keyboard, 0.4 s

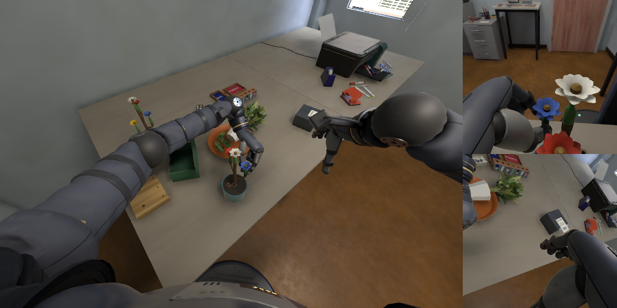R 236 355 290, 0 100 0, 12 0 99, 96, tips 15 -12 123, 21 106 124, 4 106 125, -13 107 122, -28 104 102. L 49 503 327, -21 79 -58, -88 11 47, 0, tips 16 -38 124, 18 -58 125, 6 -45 63, -10 -43 56, -22 -42 51. Base. Camera 683, 0 79 62, 100 0 0

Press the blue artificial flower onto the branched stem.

L> f8 thumb 1 -6 -4 index 1 6 -4 ring 0 0 -1
